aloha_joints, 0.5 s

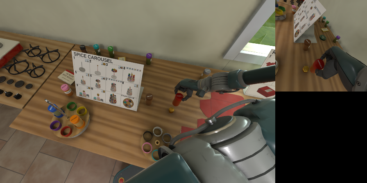R joints 17 105 -74 113 -143 -7 -123, 314 -410 144, -3 20 -98, 99 14 0, 23, tips 15 20 124, 15 71 125, 7 45 63, -10 42 56, -22 42 51. Torso joints 815. Base. Head -29 57. Camera 112 -40 742, 47 -25 -84, -48 -88 0
[0.301, 1.834, -1.288, 1.964, -2.496, -0.125, -2.150, 0.24, 0.015, 0.020, 0.124, 0.015, 0.071, 0.125, 0.007, 0.045, 0.063, -0.010, 0.042, 0.056, -0.022, 0.042, 0.051, 0.815, 0.000, 0.000, 0.000, -0.500, 1.001]

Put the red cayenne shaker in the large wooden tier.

[0.395, 1.743, -1.132, 2.222, -2.461, 0.265, -2.137, 0.08, 0.017, 0.040, 0.120, 0.018, 0.051, 0.120, 0.007, 0.044, 0.062, -0.011, 0.043, 0.056, -0.021, 0.042, 0.051, 0.815, 0.000, 0.000, 0.000, -0.499, 1.000]
